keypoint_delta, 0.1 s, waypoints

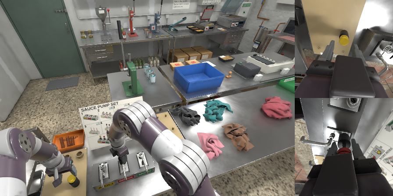R -140 741 367, 1 100 0, -65 1 76, 47. L -403 748 278, 0 100 1, 95 0 30, 58. Base. Camera 1700, 0 65 76, 100 0 0

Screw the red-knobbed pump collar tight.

R501502500521500544475499458 L500500500 B500500500
